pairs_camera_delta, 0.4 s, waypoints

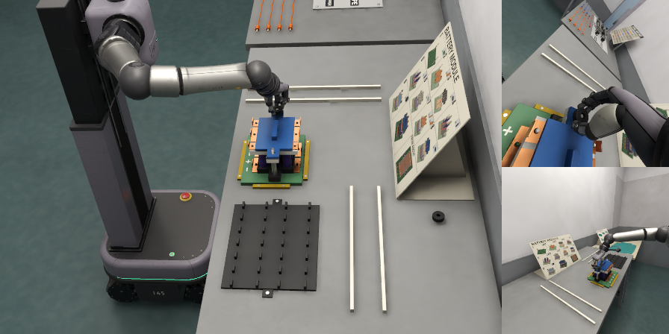R 68 -158 1877, 9 75 65, 48 -60 63, 22, tips 12 25 104, 21 58 106, 5 61 105, -8 34 53. Base. Camera 1263, -9 -74 -67

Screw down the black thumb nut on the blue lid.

position x=+1 y=-1 z=+0 rotation rx=+4.7 ry=+35.9 rz=+30.6 grip=-16 thumb thumb_x=+2 thumb_y=+17 thumb_z=-6 index index_x=-2 index_y=-12 index_z=-3 middle middle_x=+0 middle_y=-9 middle_z=-3 ring ring_x=+0 ring_y=+0 ring_z=-3 | base forward=+0 left=+0 turn_left=+0.0
